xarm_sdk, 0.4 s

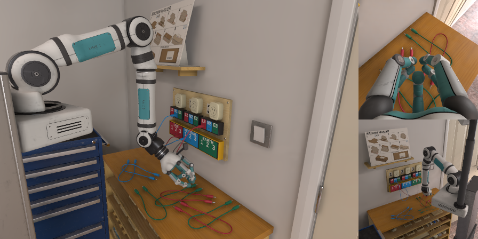R 471 -285 107, 24 -70 -67, -73 33 -60, 21, tips 0 -18 147, 17 -6 147, 10 14 147, 12 -17 94, -15 -5 146. Camera -250 -697 593, 81 53 -26, 55 -84 2
arm.set_servo_cartesian([471.4, -284.8, 107.5, -138.5, -25.9, -135.2])
arm.set_gripper_position(114)
arm.move_thumb(0.0, -18.0, 146.7)
arm.move_index(17.5, -6.0, 146.7)
arm.move_middle(9.7, 13.5, 146.8)
arm.move_ring(12.4, -17.2, 93.6)
arm.move_little(-15.3, -4.7, 146.4)

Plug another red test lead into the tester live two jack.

arm.set_servo_cartesian([483.2, -291.1, 69.2, -138.3, -25.8, -135.1])
arm.set_gripper_position(116)
arm.move_index(17.6, -6.0, 146.7)
arm.move_middle(9.5, 13.3, 146.6)
arm.move_ring(12.4, -17.2, 93.7)
arm.move_little(-16.0, -4.6, 146.3)
